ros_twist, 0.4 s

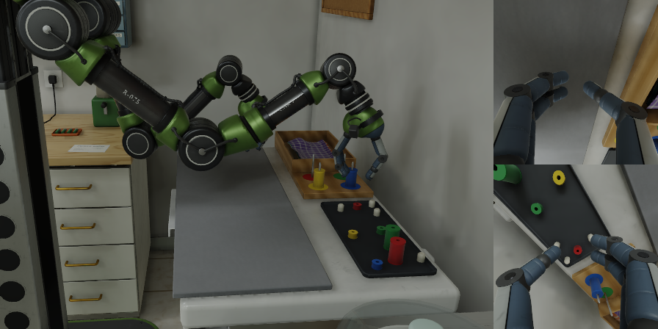R 729 -232 125, -2 1 -100, -86 50 2, 38, tips 0 -28 145, 12 27 146, -12 27 147. L 530 122 80, 0 0 -100, 100 1 0, 19, tips 0 18 145, 12 -17 146, -12 -17 146. Base. Camera 342 -1245 513, 12 93 -34, 99 -12 2

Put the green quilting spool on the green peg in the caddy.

right_twist: {linear: {x: 0.045, y: -0.175, z: -0.014}, angular: {x: -0.02, y: -0.01, z: 0.00}}
right_gripper: {position: 0.038}
right_thumb: {thumb_x: 0.000, thumb_y: 0.000, thumb_z: 0.000}
right_index: {index_x: 0.000, index_y: 0.000, index_z: 0.000}
right_middle: {middle_x: 0.000, middle_y: 0.000, middle_z: 0.000}
left_twist: {linear: {x: 0.000, y: -0.001, z: 0.000}, angular: {x: 0.00, y: 0.00, z: 0.00}}
left_gripper: {position: 0.019}
left_thumb: {thumb_x: 0.000, thumb_y: 0.000, thumb_z: 0.000}
left_index: {index_x: 0.000, index_y: 0.000, index_z: 0.000}
left_middle: {middle_x: 0.000, middle_y: 0.000, middle_z: 0.000}
cmd_vel: {linear: {x: 0.000, y: 0.000}, angular: {z: 0.000}}
